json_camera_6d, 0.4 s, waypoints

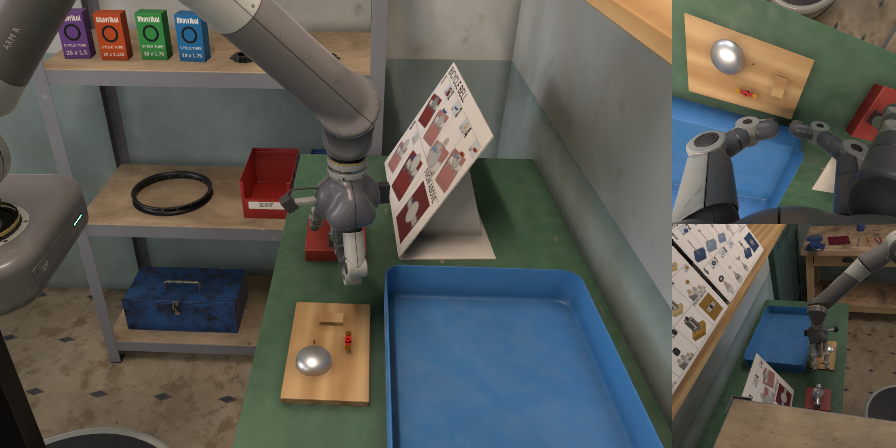R 17 73 988, 0 85 53, -20 -52 83, 12, tips 0 -19 158, 30 125 157, 0 17 160, -30 125 157. Camera 1517, 0 -85 -53
{"arm": {"position": [0.017, 0.073, 0.988], "rotation": [-0.979, 0.107, -0.171, -0.201, -0.522, 0.829], "gripper": 0.012, "thumb": [0.000, -0.019, 0.158], "index": [0.030, 0.125, 0.157], "middle": [0.000, 0.017, 0.160], "ring": [-0.030, 0.125, 0.157]}}

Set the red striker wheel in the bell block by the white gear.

{"arm": {"position": [0.019, 0.140, 0.949], "rotation": [-0.873, 0.258, -0.413, -0.487, -0.467, 0.738], "gripper": 0.012, "thumb": [0.000, -0.019, 0.158], "index": [0.030, 0.125, 0.157], "middle": [0.000, 0.016, 0.160], "ring": [-0.030, 0.125, 0.157]}}
